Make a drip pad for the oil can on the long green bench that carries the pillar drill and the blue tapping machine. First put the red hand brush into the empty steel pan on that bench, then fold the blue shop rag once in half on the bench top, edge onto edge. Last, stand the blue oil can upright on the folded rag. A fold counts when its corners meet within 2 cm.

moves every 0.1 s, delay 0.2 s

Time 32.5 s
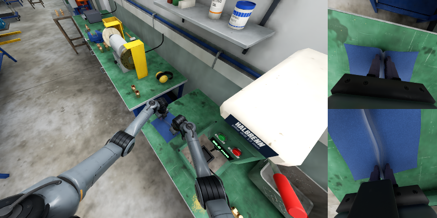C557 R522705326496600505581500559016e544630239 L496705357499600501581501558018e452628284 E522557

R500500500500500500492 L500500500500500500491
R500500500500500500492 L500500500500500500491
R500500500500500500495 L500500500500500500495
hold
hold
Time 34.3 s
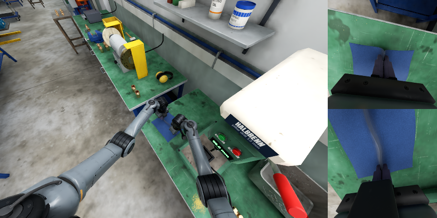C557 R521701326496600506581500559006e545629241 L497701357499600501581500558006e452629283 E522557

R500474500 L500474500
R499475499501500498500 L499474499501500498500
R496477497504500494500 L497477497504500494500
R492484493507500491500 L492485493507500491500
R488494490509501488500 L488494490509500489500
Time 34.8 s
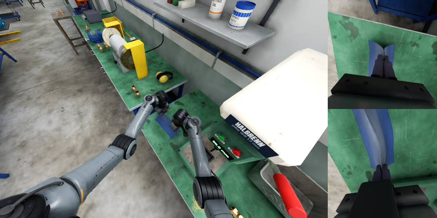C557 R522686326496600507581499559006e542630239 L497686357500600502581499558006e455631280 E522557

R486500488510501487500 L485501488510500488500
R484502487509500488500 L484503487510500488500
R484505487508500490500 L485505487508500489500
R485509488507500491500 L485508489507500491500
R486510489506500492500 L486510489507500492500
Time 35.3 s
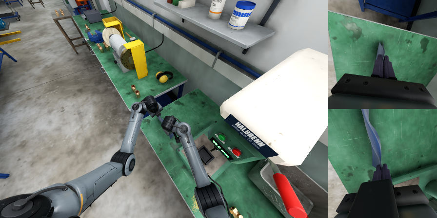C557 R515682321518596523578472556006e545636232 L490683352520596519578472556006e452643263 E522557

R486510490506500494500 L485511489506500493500
R486512489505500495500 L486512489505500493500e492509476
R486512489504500495500 L487512489504500494500
R487512490505501494500 L488513489505500494500
R488513491506501493500 L488513491506500493500
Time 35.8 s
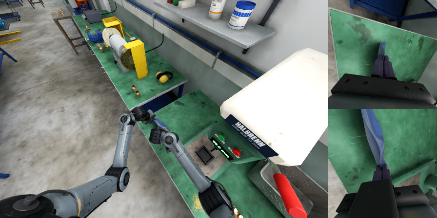C557 R508687315530589533573456552006e550636232 L482687346533590530573456552006e446650248 E522557

R489515491505500494500 L488515492505500493500
R490515492504500495500 L490516492505500494500
R491516493504500495500 L492516493505500495500
R492517493504500495500 L492517493504500495500e493501485
R494513495503500497500 L493513495
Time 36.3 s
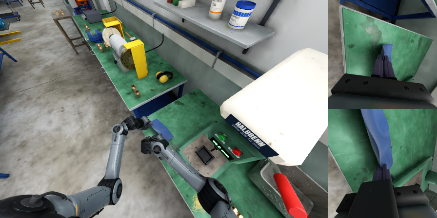C557 R500696309542581542567442546006e548634235 L475696340545581538566441546006e438653236 E522557

R497505498501500499500 L497506498501500499500
hold
L501500500
R500500500
hold
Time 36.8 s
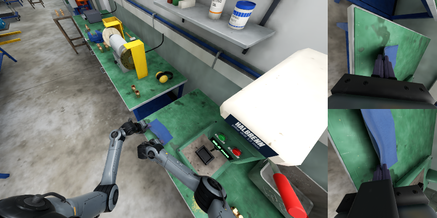C557 R498701307546577545564436543006e545632237 L473701338549577542564436543005e436654232 E522557

R500500500500500500515 L500500500500500500515
hold
hold
hold
hold
hold
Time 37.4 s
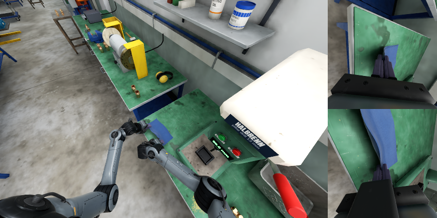C557 R498701307546577545564437543011e545632237 L473701338549577542564436543005e436654231 E522557

R499499500 L499498499
R495492496 L495491496
R490482490500500500503 L490483492500500500503
R488474485 L485474489
R492470482499501502514 L482469491501498500511e503500500
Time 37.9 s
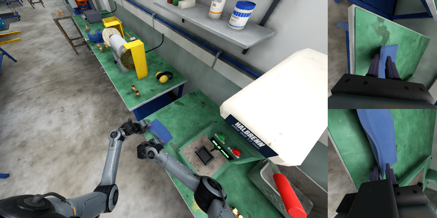C557 R497700306546577545564437543021e544633236 L472700337549577542564436543020e436654231 E522557

R512474481497502508500 L484476505503494500500e505500499
R534481481496503514524 L489486519505491500510e503500498
R546486480497505516500 L494493523506491500500e501500496
R545486480499506516512e527523447 L494495520505491501510
R539481478502507515500e519519446 L492494514504491501500
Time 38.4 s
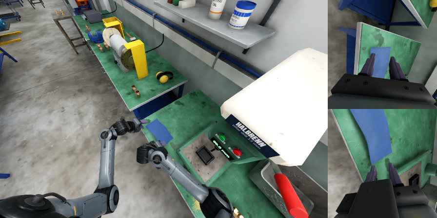C557 R500686296537583541573447544043e553641224 L463687338545575549560434546045e437654230 E522557

R533476478504508513500 L493492508504493501500
R521484486503506507500 L497494503502496500500
R507495495
hold
R500500501500500500500
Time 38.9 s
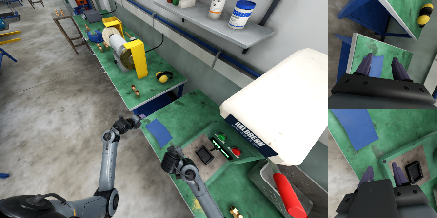C557 R519676286520589540588466533055e563650199 L461684344537572559554432549055e437654227 E522557

hold
hold
E498500
E481502
E454506
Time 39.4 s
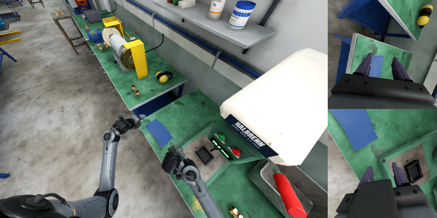C557 R520676286520589540588466533055e563650199 L460683345537572559554432549055e437654227 E522557

L500500500 E429509
E420511
E434509
hold
hold
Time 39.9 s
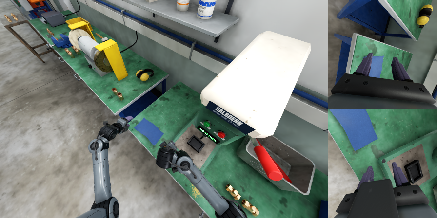C559 R505675289509589544577466553055e569650216 L433683332521572567540432561055e440653212 E508559

hold
hold
hold
hold
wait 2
B498497500
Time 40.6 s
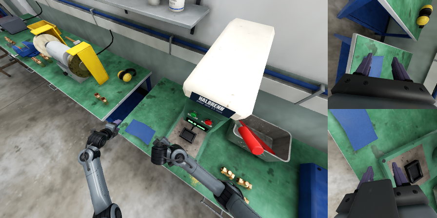C560 R497675290503589545569466564055e570649226 L420682322512572569532432566055e443653204 E500560

B495494501
B492491501
B490488501
B488484502
R500500500 B485481502
B483479502
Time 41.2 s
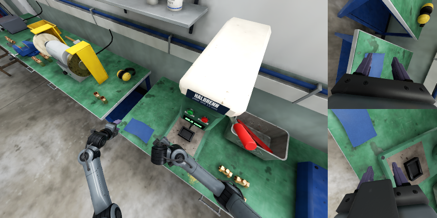C560 R497675290503589545569466564055e571649225 L420682322512572569532432566055e444653203 E500560

B480476503
B478473503
B476470503
B474467503
B472464504
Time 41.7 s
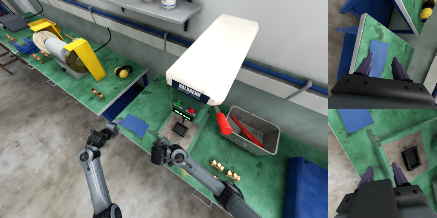C560 R497675290503589545569466563055e570649226 L420682322512572569532432566055e444653204 E500560

B470462504
B468460505
B466458505
B464456505
B463454505
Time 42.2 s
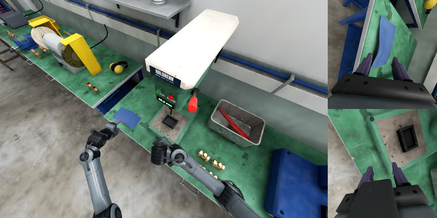C560 R497675290503589545569466564055e570649226 L420682322512572569532432566055e443653204 E500560

B461452505
B460450505
B459448506
B458447506
B457446506
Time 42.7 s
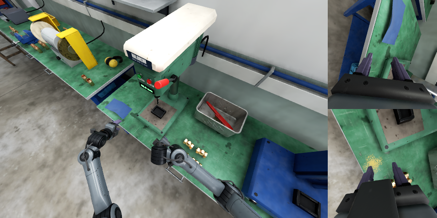C560 R497675290503589545569466564055e570649226 L420682322512572569532432566055e443653204 E500560

B456445506
B455444506
B455443506
B454443506
B454442506
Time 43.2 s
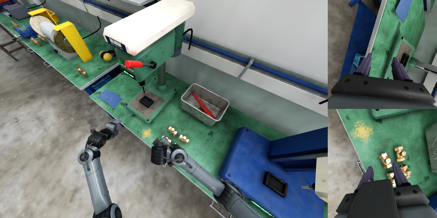C560 R497675290503589545569466564055e570649226 L420682322512572569532432566055e444653204 E500560

B454442506
B454442506
B454443507
B455443507
B455444506
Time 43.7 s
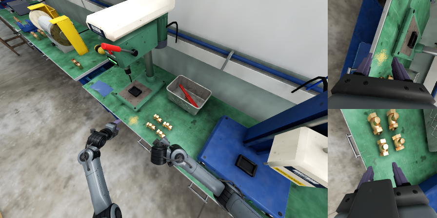C560 R497675290503589545569466564055e570649226 L420682322512572569532432566055e443653204 E500560

B455444506
B456445506
B457446506
B458448505
B459449505
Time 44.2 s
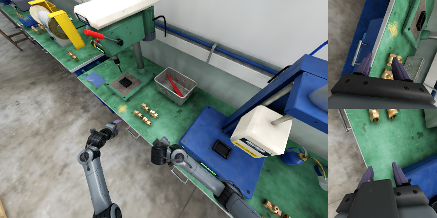C560 R497675290503589545569466564055e570649226 L420683322512572569532432566055e443653204 E500560

B461450506
B462452506
B463454505
B465456504
B467458504
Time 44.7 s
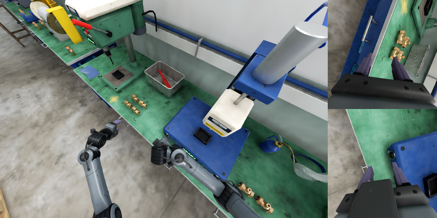C560 R497675290503589545569466564055e570649226 L421683322512572569532432566055e443653204 E500560

B468461504
B470463504
B472465504
B475468504
B477471503
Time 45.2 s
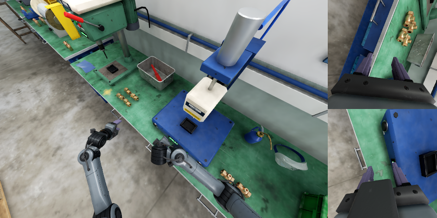C560 R497675290503589545569466564055e572649224 L421683322512572569532432566055e445653202 E500560

B479474503
B481477503
B483479502
B486482502
B489486502
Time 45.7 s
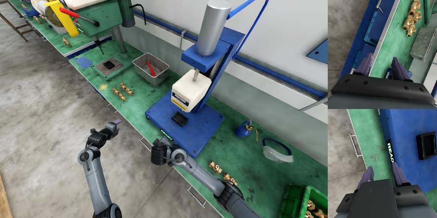C560 R497675290503589545569466564055e570649226 L421683322512572569532432566055e443653204 E500560

B491489501
B493492501
B496495501
hold
hold
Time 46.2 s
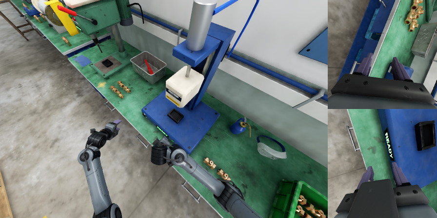C560 R497675290503589545569466564055e571649225 L420682322512572569532432566055e444653204 E500560

hold
hold
hold
R500498500 L500498500
R500493500e500494500 L500493500e500494500
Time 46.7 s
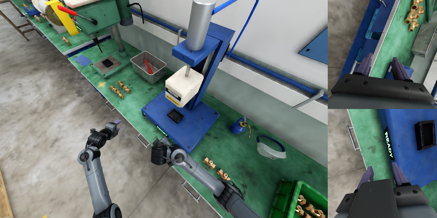C560 R497675290503589545569466564055e570649226 L420682322512572569532432566055e443653204 E500560

R500487500e501486500 L500487500e500486500
R500481500e500481500 L500482500e500481500
R500477500e498480499 L500477500e500480501
R500475500e497480499 L500475500e500480502
R499478500e499480500 L500478500e500480501
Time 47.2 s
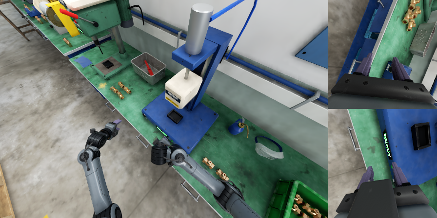C560 R497674290503589545569466564055e570648225 L420682322512571569532432566055e444652204 E500560

R500480501e500480500 L500480500e500480500
R500480501e500480500 L500481500e500480500
R500481500e500480500 L500481500e500480500
R500481500e501480500 L500481500e500480500
R500480500e501480500 L500480500e500480500
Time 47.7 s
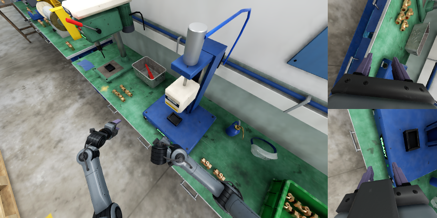C560 R497673290503589545569466564055e569649225 L420681322512572569532432566055e444652204 E500560

R500480500e500480500 L500480500e500480500
R500481500e500480500 L500480500e500480500
R500480500e500480500 L500480500e500480500
R500483500e502480501 L500483500e499480499
R500489500e504481502 L500489500e499482498
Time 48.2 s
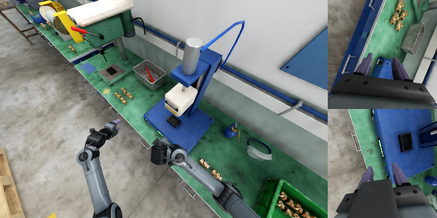C560 R497673290503589545569466564055e569650225 L420681322512572569532432566055e444653205 E500560

R500495500e503490502 L500496500
hold
hold
hold
hold
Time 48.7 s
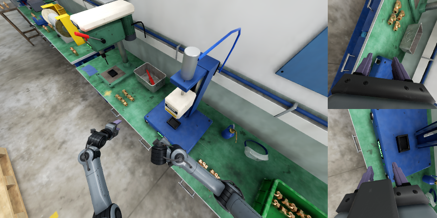C560 R497675290503589545569466563055e571649226 L420683322512572569532432566055e443653204 E500560

R523504507498507500500
R546507514496514500503
R555508516496516500500
R553507516497516500504
R552507516497516500500
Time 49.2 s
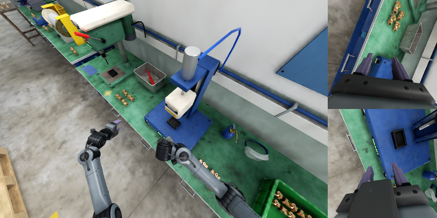C560 R507676293508591541576468557055e573650222 L420682322512572569532432566055e443653204 E500560

R553507515498516500500
R553507515498516500500
R553507515498516500500
R552507514498515500500
R552506514498515500504
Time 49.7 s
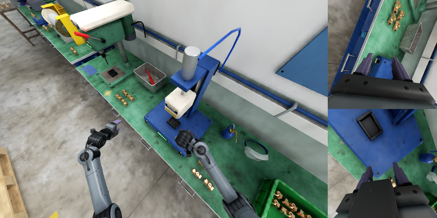C560 R534680301517593533589471535059e578651215 L420682322512572569532432566055e443653204 E500560

R553505514499515501500
R553506513499514501505
R553506512499514501500
R552505512499513502500
R552504512498513502500
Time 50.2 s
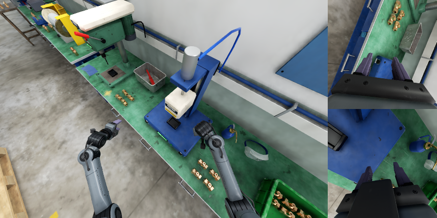C560 R567684309524594522596474507064e580650214 L420682322512572569532432566055e443653204 E500560

R552504511498513503500
R552504510499512503500
R552504509498511504504
R553504508498511505500
R552503507498511506505
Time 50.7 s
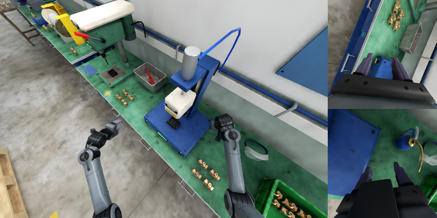C560 R596687315523596513596479483064e580649220 L420682322512571569532432566055e443653204 E500560

R552502505497510507500
R552501505496508509506
R552500503496507511500
R548500501497506511500
R528500500498504507500
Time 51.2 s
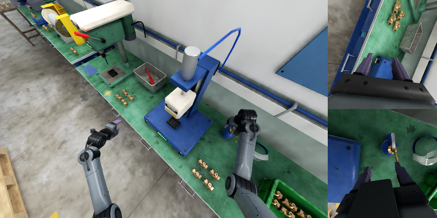C560 R625689319511599504594491466070e584644235 L420682322512572569532432566055e443653204 E500560

R508499500
hold
hold
R500515502
R500530504
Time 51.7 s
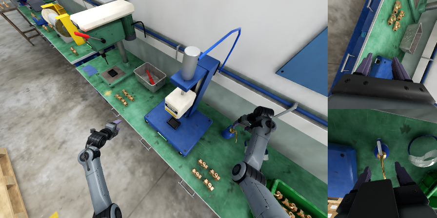C560 R638689319500600500592500460070e590637244 L420682322512572569532432566055e444653204 E500560

R500532502
R500526502e508495501
R500522501
R500520501
R500519500
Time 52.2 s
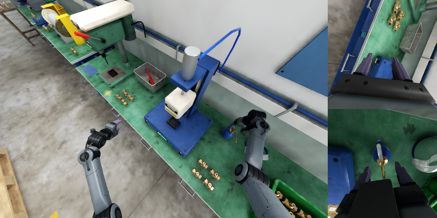C560 R638702321500600500592500460070e593636244 L420682322512572569532432566055e443653204 E500560

R500517500
R500515500
R500513500
R500508500
hold
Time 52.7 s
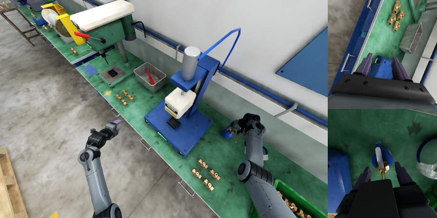C560 R638712321500600500592500460070e595634245 L420683322512572569532432566055e443653204 E500560

hold
R501500500500500500460
R500500500500500500460
R500499500500500500460
R500500500
R500500500500500500460
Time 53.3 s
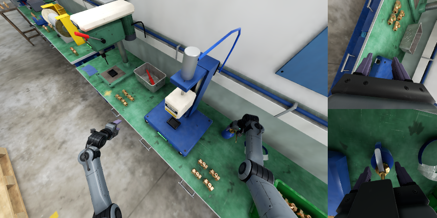C560 R638714321500600500592500460070e595633246 L420683322512572569532432566055e443653204 E500560

R500500500500500500460
R500500500500500500461
hold
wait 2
R500492500
R500483500
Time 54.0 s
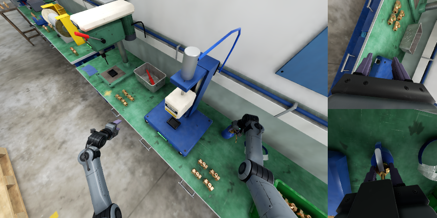C560 R638714321500600500592500460040e595633246 L420683322512572569532432566055e443653204 E500560

R501475501
R499470501500501500500
R491471496500504500500
R481476489500508500500
R471488482500513500500
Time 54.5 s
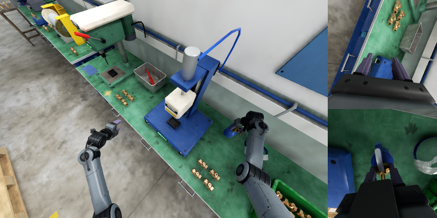C560 R637703320500600500591500459040e593635244 L421683322512572569532432566055e443653204 E500560

R466499478500516500500
R463504475500517500500
R463503474500518500500
R464501473500517501500
R465499472500517501500
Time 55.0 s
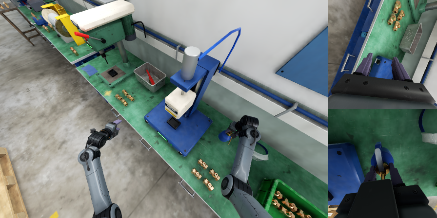C560 R620699309501600500577500436040e579646231 L420683322512572569532432566055e443653204 E500560

R465498471500517500500
R465496470500517500500
R466494469500517500500
R466491468499517500500
R466489467499517500500
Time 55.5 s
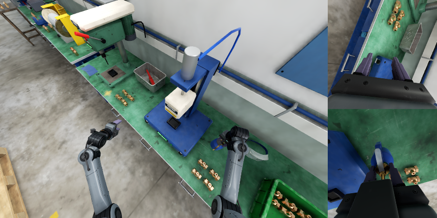C560 R600698292500600501551500414040e565652212 L420683322512572569532432566055e443653204 E500560

R467487467500517501500
R468485466500517501500e490496461
R469483466500516500500e495494461
R469481466500516500500
R470479466500516500500
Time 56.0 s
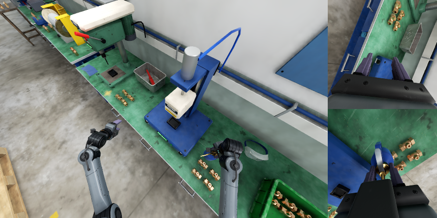C560 R582691274500600500520500402040e559652189 L420683322512572569532432566055e443653204 E500560

R471477466499515500500
R474478468499514500500
R485486480500509500500
hold
hold
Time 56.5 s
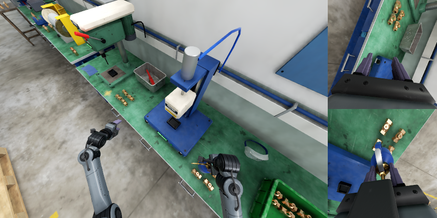C560 R566680255500600500491500400040e563646168 L420682322512572569532432566055e443653204 E500560

hold
hold
R500499500
B500504503
B499515511
B498530522
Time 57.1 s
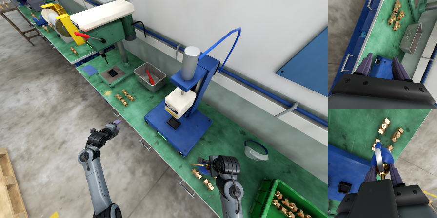C560 R566680255500600500491500400040e564645167 L421682322512572569532432566055e444653204 E500560

B496543531
B495552537
B495554539
B495551538
B496543532
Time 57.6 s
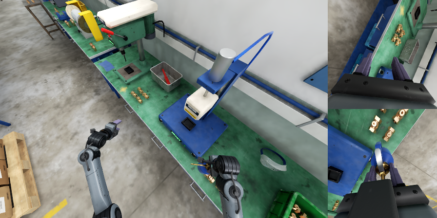C560 R566680255500600500491500400040e566645166 L420682322512572569532432566055e447653205 E500560

B497530522
B499514510
B501503502
B504500500
B508502502
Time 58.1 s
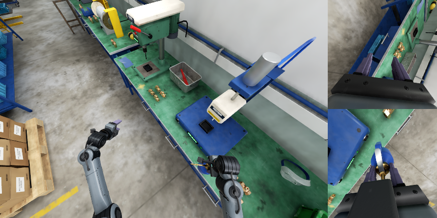C560 R565680255500600500491500400040e564645167 L420682322512572569532432566055e444653204 E500560

B513504504
B518507504
B521509505
B525510506
B528512507
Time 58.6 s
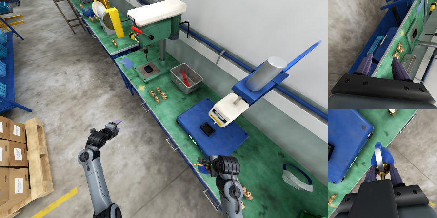C560 R566680255500600500491500400040e564645167 L421683322512572569532432566055e443653204 E500560

B532513508
B536514509
B539516510
B542517511
B545518512
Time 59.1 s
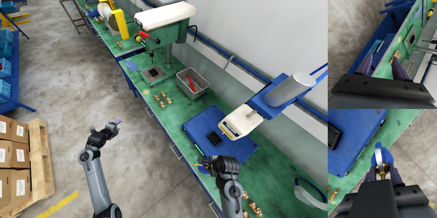C560 R566680255500600500491500400040e564645164 L421683322512572569532432566055e444653202 E500560

B548520512
R500499501 B551521513
B554522514
B556523514
B558524514
